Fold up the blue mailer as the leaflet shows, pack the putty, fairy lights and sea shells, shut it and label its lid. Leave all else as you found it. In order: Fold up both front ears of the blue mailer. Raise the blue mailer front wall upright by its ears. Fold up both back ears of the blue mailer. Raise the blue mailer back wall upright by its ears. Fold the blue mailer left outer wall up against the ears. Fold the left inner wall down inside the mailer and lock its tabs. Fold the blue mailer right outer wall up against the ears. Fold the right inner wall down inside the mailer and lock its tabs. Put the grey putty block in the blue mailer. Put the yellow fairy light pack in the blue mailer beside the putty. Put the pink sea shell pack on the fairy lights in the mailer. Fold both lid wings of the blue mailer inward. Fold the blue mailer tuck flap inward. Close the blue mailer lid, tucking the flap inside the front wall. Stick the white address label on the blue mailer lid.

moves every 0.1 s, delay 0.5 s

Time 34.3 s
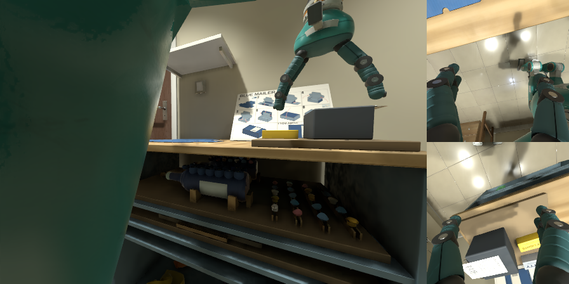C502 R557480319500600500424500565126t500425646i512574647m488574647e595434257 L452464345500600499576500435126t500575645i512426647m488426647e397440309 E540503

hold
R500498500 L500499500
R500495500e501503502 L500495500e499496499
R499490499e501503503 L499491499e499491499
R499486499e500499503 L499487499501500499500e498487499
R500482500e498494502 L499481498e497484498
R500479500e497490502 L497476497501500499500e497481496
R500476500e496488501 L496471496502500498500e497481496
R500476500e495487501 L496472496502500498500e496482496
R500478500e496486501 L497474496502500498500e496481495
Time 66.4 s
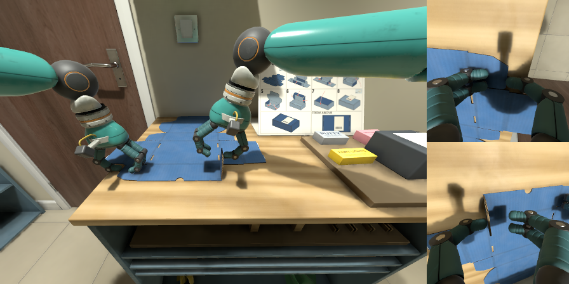C531 R507555324476597500403476500033t500474630i512524631m488524631e582492283 L444567324512599500401512499028t500521628i512477631m488476630e394488267 E500531

Rt500501500i500500501m500500501 Lt500504502
Lt500505502
L501502500
Rm500501501 L506502499t500505503
L509502499499499500500t500505503
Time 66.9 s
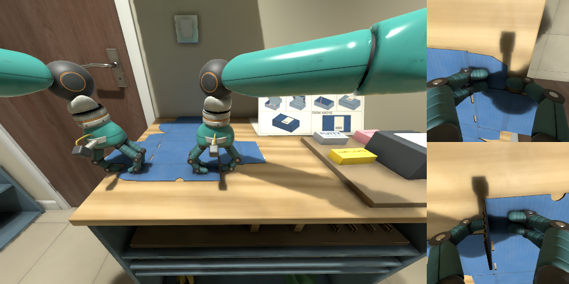C531 R506567324498600500400498500032t500474630i512524630m488524630e567494284 L444567324514599501401514500028t500522628i512477631m488476630e393488266 E500531

Rt500501500i500501502m500501502 L512502499t500504503i500500499
L511500499
Rt500502499 L509497499500500498500t500499502
Rm500502502 L509492499500500495500t500496501
Ri500502502 L509486499500500491500t500493499
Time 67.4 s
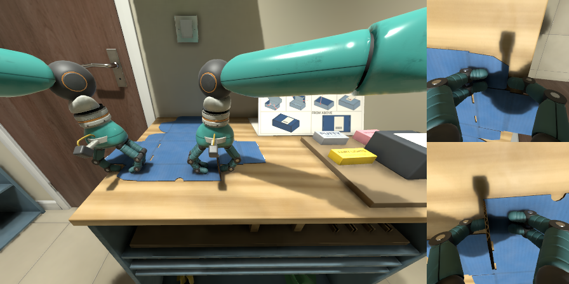C531 R506567324498600500400498500032t500474630i512524630m488523630e567494284 L445567324514599501401514500032t500525628i512476631m488476630e393488267 E500531

L512482500500500487500t500490497
Ri500503503m500503503 L518481501500501484500t500487496
Ri500504503m500504503 L526483502500501484500t500485495
Ri500505503 L535488502501501486500t500483494
Rt500507498m500504502 L542498501501501487500t500481494e509509506
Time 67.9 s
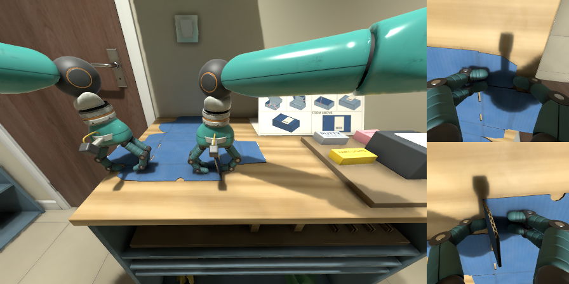C531 R506567324498600500400498500031t500474629i512522630m488523630e567494284 L448565324515599500401515499041t500534633i512477630m488476630e394487268 E500531

Rt500504499i500497499m500497499 L546511500499501488500t500482496e514516507
Rt500509497i500492497m500493497 L538526499499501491500
Rt500513495i500487495m500488495 L523523502t500499503
R500499500503499501500t500514496m500490496 L512515501t500503503
R506488500507499502500t500511496i500492499m500491499 L506508499t500505504
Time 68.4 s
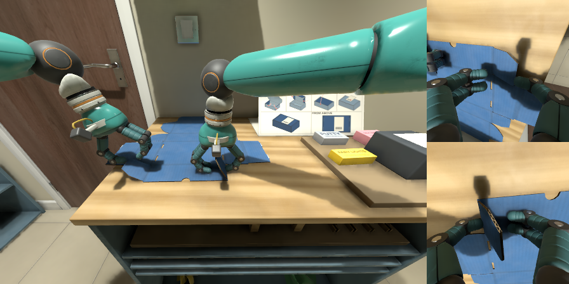C531 R508567325500600500400500501039t500467631i512523631m488523631e568494284 L455556325536593502407536498040t500533629i512477630m488476630e391487265 E500531

R508481502512499503500t500501501i500510504m500510504 L503505499t500507504
R506483504515499503500 L502506499499501499500t500508504
R505487503516499502500 Lt500508504
R504488503517499503500m500505501 Lt500509504
R503491503513499503500e516495498 L496500499t500509504
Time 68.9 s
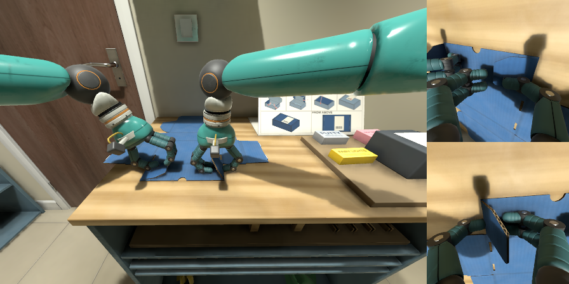C531 R507567324499600501400499500023t500474629i512514627m488514626e569494284 L471562324547588501412547499023t500516626i512477630m488476630e397494267 E500531

R502496502506500501500 L491490499t500510504
Ri500501500 L484481500
L477478500t500504501
L477483499500500503500t500499498
L482490499500500509500t500496497
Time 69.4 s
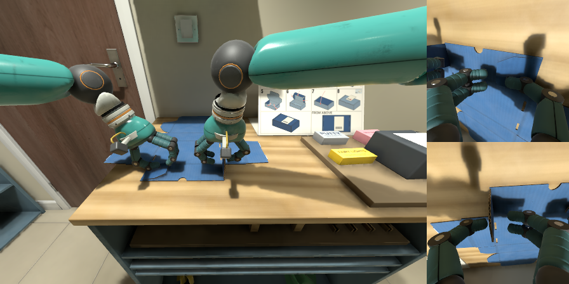C531 R510558326494595529400494497031t500475629i512523630m488523630e582491283 L472562324546589501411546499027t500520628i512477630m488476630e398495268 E500531

L487496500499500514500t500496498
L491500500499500516500t500497499
L494503501503499515500
L496504501509499512500
L497505501513499509500
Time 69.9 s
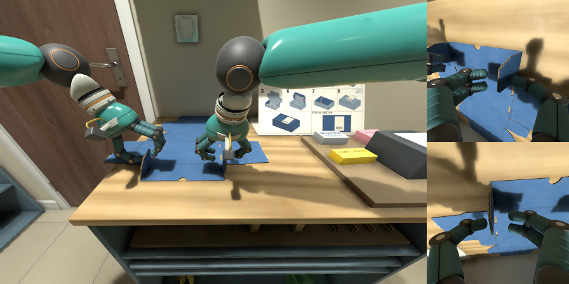C531 R511557327493594534400494497032t500475629i512524630m488524630e584490283 L463554324545589501411545499036t500530632i512477630m488476630e392489265 E500531

L497506501515499508500e494496496
L498507501515499508500
L499507502515498508500
L499506502512499506500
hold
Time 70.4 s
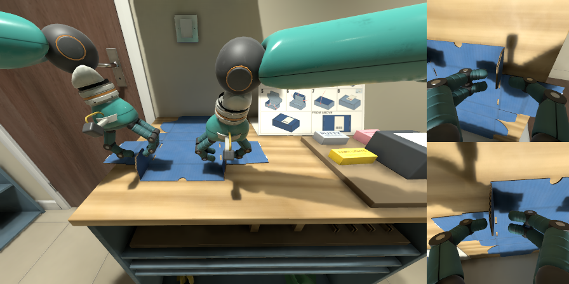C531 R510557327493594534400494497032t500475630i512524630m488524630e584490283 L457554324521598507402521500032t500525630i512477630m488476630e393484268 E500531

L500501500
hold
hold
hold
R504501500t500505500i500496500m500496500 L504500499t500496500i500504500m500504500
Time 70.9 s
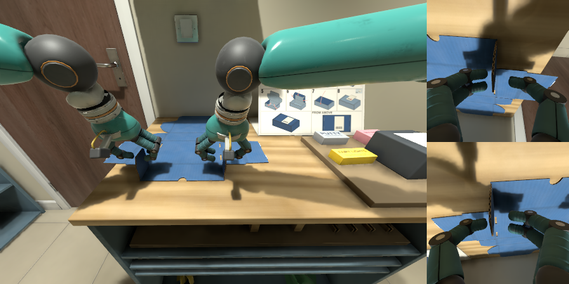C531 R510557327493594534400494497032t500475630i512524630m488524630e584490283 L456557326507594533400507501032t500525629i512477630m488476630e391484266 E500531

R507501501i500495500m500495500 L508500499500499500500i500505500m500505500
R506500501t500505500 Lt500496500m500505500
Rt500503500i500495500m500495500 L503501500t500497500i500505500m500505500
Rt500502500i500495500m500495500 Lt500497500i500505500m500505500
Rt500502500i500495500m500495500 Lt500497500i500505500m500505500
R500501500t500503500i500495500m500495500 Lt500497500i500505500m500505500
Rt500504500i500495500m500495500 Lt500496500i500505500m500505500
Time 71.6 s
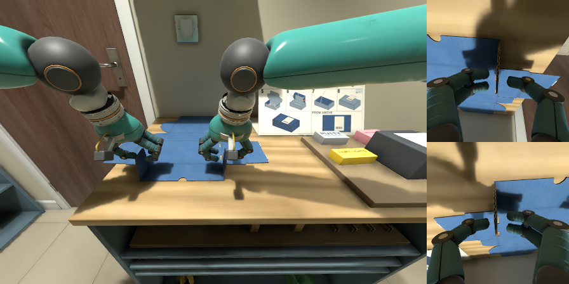C531 R512557327493594534400494497025t500479629i512521630m488520630e585490283 L458557326506594534400506501026t500522630i512480630m488479630e392485267 E500531

Rt500504500i500495500m500495500 Lt500496500i500505500m500505500
Rt500504500i500495500m500495500 Lt500496500i500505500m500505500
R500500500t500504500i500495500m500495500 Lt500496499i500505500m500505500
Rt500504500i500495500m500495500 Lt500496499i500505500m500505500
Rt500505500i500495500m500495500 Lt500495500i500505500m500505500
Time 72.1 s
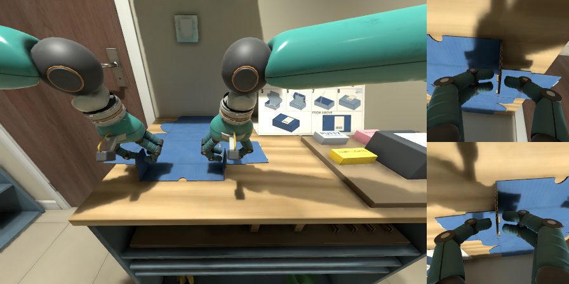C531 R513557327493594534400494497014t500482630i512514631m488514630e585490283 L458557326506594534400506501015t500518630i512486630m488486630e393485267 E500531

Rt500505499 Lt500496500i500503500
Rt500503498i500498499m500498499 Lt500500499i500500499m500500499
R504500496t500508494i500494496m500494496 L503500495t500495496i500505497m500504497
R511501486t500512490i500489492m500490492 L511500486t500490492i500509494m500509494
R517500479t500513490i500489492m500489492 L517500479t500487491i500512493m500511493
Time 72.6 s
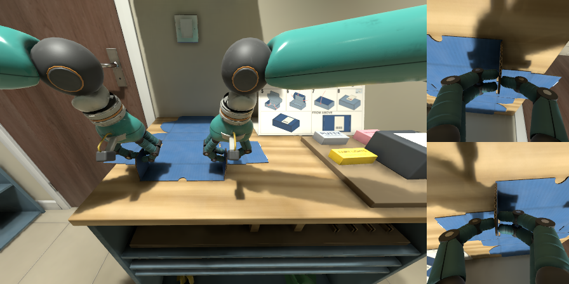C531 R513557327493594534400494497002t500488630i512507631m488507631e585490282 L458557326506594534400506501002t500512629i512493631m488493631e393485267 E500531

R519500476t500514491i500488493m500488493 L519500477i500511493
R519501476 L519500477500501500500t500487492i500512493m500511494
R519501477 L519501477
R519500477 L518501477
R519500477 L518500476
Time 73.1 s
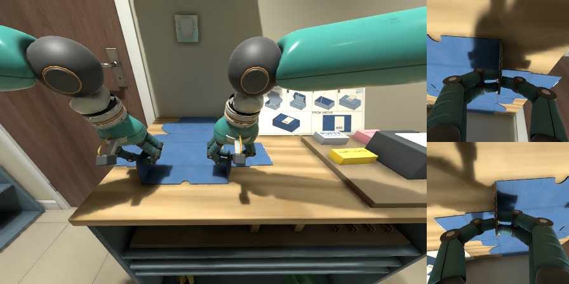C531 R516557323493594534400494497000t500490629i512506630m488505630e588490281 L461557322506594534400507501000t500510628i512495630m488495630e393486267 E500531

R518500478499500500500 L518500477
R516500480497500500500 L516500481497500500500
R513500486493500499500 L512500488493500500500
R507499496487500499500 L506499497487500500500
R502499504483500500500 L501499503483500500500
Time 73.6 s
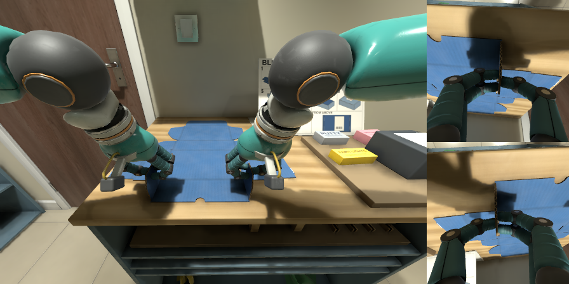C531 R526557310493594534400493497000t500491629i512506630m488505630e601490276 L472557309507594534400507502000t500510629i512495630m488495630e396489268 E500531

R499499506482500500500 L500499506482501500500
R499499507482500500500 L500499506482501500500
R500499507482500500500 L499500507482500500500
R500500508482500500500 L499500507482500500500
R500500508482500499500 L500501508482500500500
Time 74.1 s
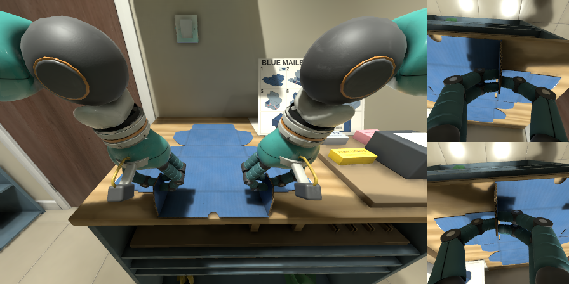C531 R532557303493597521400493498000t500491629i512506631m488505630e608488273 L478557302507598521400507500000t500510629i512495630m488495630e401491272 E500531

R499502509482500499500t500513491i500488491 L500503509482500500500
R499505512482500500500 L499506511482500500500
R500510516484500500500 L499511515484500500500
R500515521488500500500 L499517520488500500500
R500521522493500499500 L499522521493500501500
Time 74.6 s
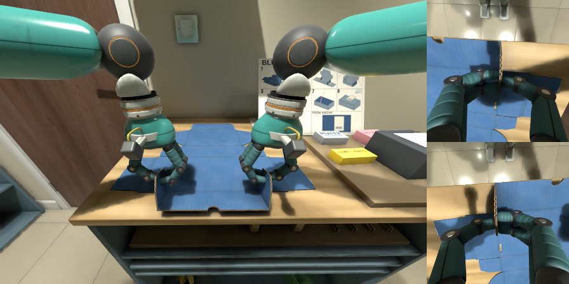C531 R532557306493599487400493500000t500491629i512505631m488505630e601486277 L478556305507599488400507499000t500510629i512495631m488495630e407489276 E500531

R501525520 L498526519497500501500
R501522515 L498523514
R501512508 L498513508
Ri500488495m500488492
hold
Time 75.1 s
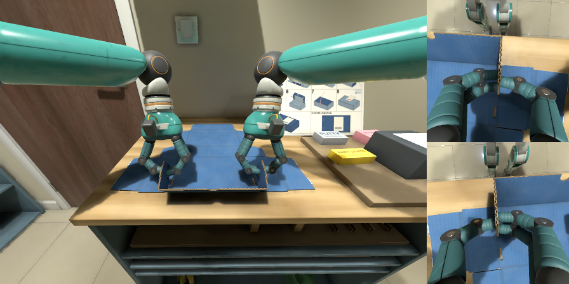C531 R532560313493591460400493503000t500490629i512506629m488505631e586489283 L478560313508591460400507496000t500510628i512495629m488495630e422492282 E500531

hold
Rt500508495i500493497m500493495 Lt500493496i500507497m500506496
Rt500501500i500499500m500499500 Lt500499500i500501500m500501500
Rt500499500i500501500m500501500 Lt500501500i500499500m500499500
Rt500497500i500503500m500503500 Lt500503500i500497500m500497500
R502505502501500500500t500496500i500504500m500504501 Lt500504500i500496500m500496501
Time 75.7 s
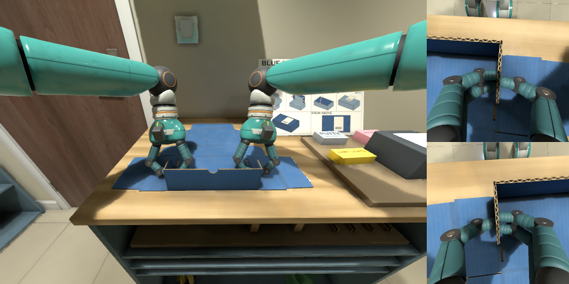C531 R532565318493591458400494503000t500490629i512505629m488505631e576492284 L478565317508591458400507496000t500510628i512495629m488495630e431494283 E500531

Rt500493500i500508500m500511501 Lt500507501i500491500m500488502
Rt500486501i500515501m500522502 Lt500514501i500484501m500478503
Rt500489501i500514501m500524502 Lt500510501m500476503
Rt500491501i500510501m500522502 Lt500508500i500490501m500477503
Rm500516502 Lt500505501m500482503
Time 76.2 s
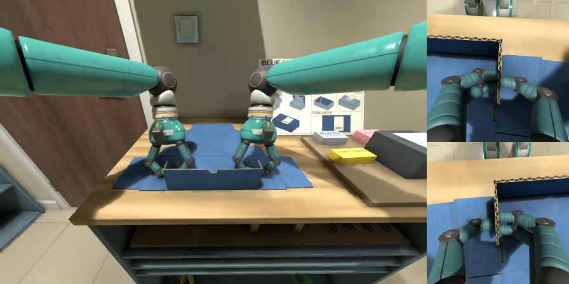C531 R532566318493591459400494502002t500488629i512507629m488506629e577492284 L478565317508591459400507496002t500513629i512493629m488495628e431494283 E500531

Rt500495502
Rm500506503 Lm500491503
R501501505504500500500t500497501m500502503 L499502505504500501500m500494503
R501497517512499500500t500499500m500506502e511490501 L499497516512500501500t500500501m500491503e489491501
R503493527519499500500t500504498i500499500m500499500 L497494527519500501500t500496499i500502499m500500501e484487501
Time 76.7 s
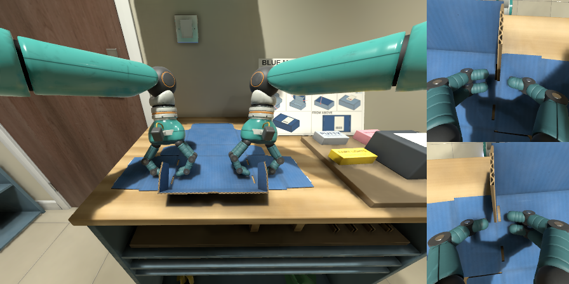C531 R532566318493591459400493502032t500476629i512522630m488527629e577492284 L478566317508591459400507496031t500524629i512477630m488475628e431494283 E500531

R506491531520500500500t500508497i500496499m500494498 L494492531521500501500t500493498i500504499m500506499
R511494531519500502500t500511496i500494498m500490497 L488494531519500500500t500491497i500506498m500511498
R519498532516500504500t500499501i500502501m500494500 L482498532516500500500t500501501i500498501m500506500
R524502534514501504500m500496501 L477502533514500500500m500504500
R524504533513501504500i500504501m500501501 L476505533513500500500t500506501i500496501m500500501
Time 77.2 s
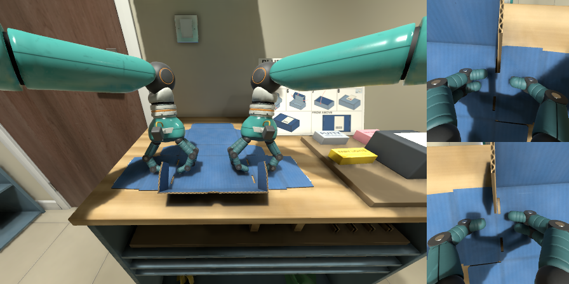C531 R532565323493595470400493501040t500472630i512523630m488535631e579490284 L477564322507595470400507497040t500527630i512477630m488464631e428492283 E500531

R519507526511500504500t500500499i500499499m500498499 L482508526510500500500t500500499i500501499m500502499
R508513514t500499500i500501500m500497500 L493514513506500500500t500501500i500499500m500503500
R501514504 L500514503
R498509500m500498501 L501509500m500502501
Li500498502
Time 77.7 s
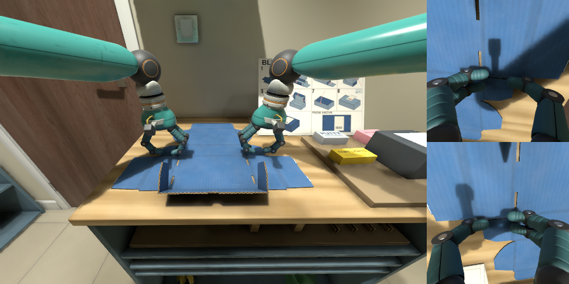C531 R541563342488599501401488499031t500476629i512523631m488527630e589487282 L469563340507600502400507499031t500524629i512477630m488473630e420488282 E500531

hold
Li500497503
R497503500t500499502 Lt500501501
R492502500 L500504501i500496504
R488502500500500500500 L500504502
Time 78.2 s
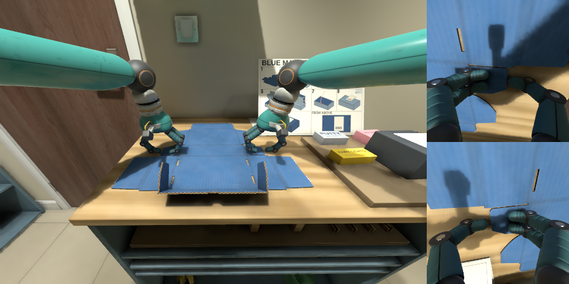C531 R544567348485599509401486497031t500476629i512524630m488524630e590490281 L466567346508599509400508500031t500525629i512478629m488476630e420491281 E500531

R487502500t500499502 L500504503i500495504
R487500500
R489496500499499502500 L500504502t500501502i500493505
R491491500499499504500t500504500
R491486500500499508500t500506499 Li500492506
R487482499500499512500t500508498e512495497
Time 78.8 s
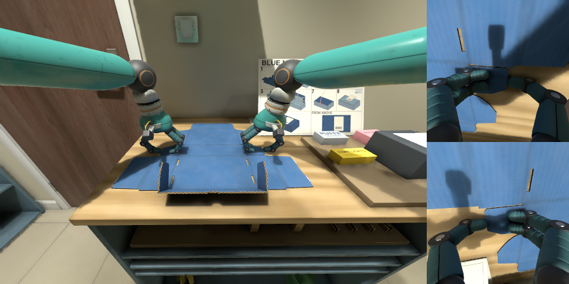C531 R542567348486599509401487498033t500473629i512524630m488524630e588490282 L466567347508599509400508500030t500525629i512478629m488476631e421491282 E500531

R481482499499499515500t500509497 Lt500501501i500491505
R474484499499498516500t500511495
R466489498500498514500t500513495 L503506498499500500500t500498500
R460498497500498512500t500514495 L505507498t500494499i500493504
R456510496499498511500t500512499 Lt500492499
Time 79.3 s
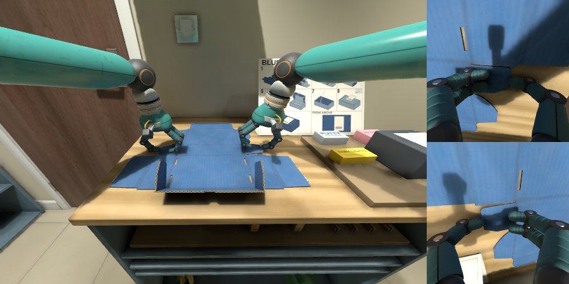C531 R539562348479597509402480497039t500468633i512524630m488524630e589489282 L465567347507599509400507500032t500526630i512478630m488476631e421490282 E500531

R464525496498499508500t500503505 Lt500490498
R476520501t500500503 Lt500491498
R486516501t500497503 Lt500490498i500497503
R493510500t500496503
R500499500t500495503 Lt500491497i500500503
